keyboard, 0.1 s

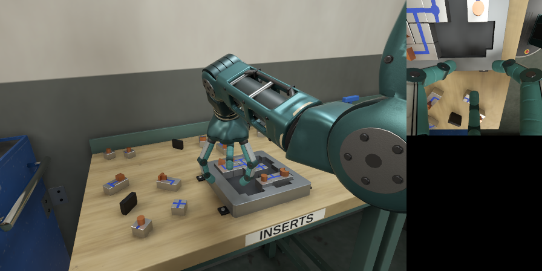R 47 280 475, -1 100 0, -19 0 -98, 66, tips 0 -42 152, 36 21 152, -36 21 152. Base. Camera 366, -2 36 93, 100 5 0

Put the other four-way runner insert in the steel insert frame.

> a20 s6
